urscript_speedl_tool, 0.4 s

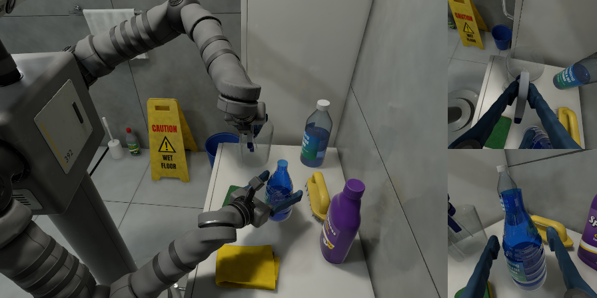R 128 598 523, 68 26 69, 71 0 -70, 95. L 54 499 663, 15 79 60, 99 -8 -15, 14. Camera 711, -3 65 76, 100 5 0

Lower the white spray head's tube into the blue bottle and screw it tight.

speedl(in_tool([0.000, 0.000, 0.000, 0.00, 0.00, 0.00]), a=5) # right
rq_move(60) # right
speedl(in_tool([0.138, -0.009, -0.157, -0.03, -0.39, -0.36]), a=5) # left
rq_move(255) # left
